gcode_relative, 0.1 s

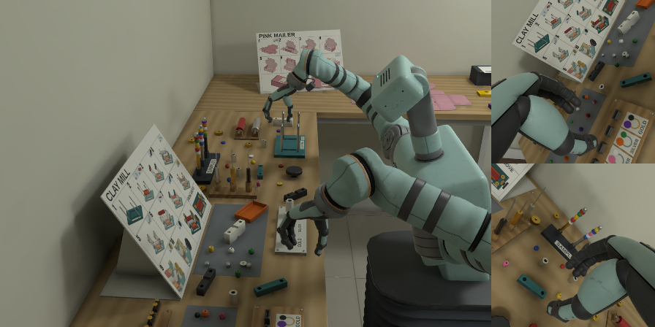R 475 -376 205, -1 0 -100, 100 -1 -1, 44, tips 13 10 105, 20 67 106, 5 66 105. L 398 356 227, 0 0 -100, -91 42 0, 40, tips 13 -13 105, 20 -65 106, 5 -66 105. Base. Camera 416 1170 783, 10 -90 -43, -100 -10 -2

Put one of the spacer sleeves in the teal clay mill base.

T1 G91 G1 X18.2 Y-1.6 Z-12.7 A0.0 B0.0 C0.0 S41.1
T1 M100 (thumb) 0.0 -2.4 0.0
T1 M100 (index) 0.0 2.2 0.0
T2 G91 G1 X0.0 Y0.0 Z0.0 A0.0 B0.0 C0.0 S40.2
